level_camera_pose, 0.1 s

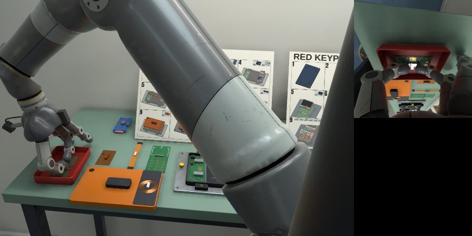R -288 459 618, 24 97 4, 5 -5 100, 12, tips 0 -20 158, 30 111 167, 0 16 161, -30 108 170. Base. Camera 476, 1 46 89, 100 -2 0
R428615404524597504505495600012t500500500i500500500m500500500r500500500 B500500500

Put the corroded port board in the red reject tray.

R428615404524597504505495600000t500505498i500502499m500491495r500502499
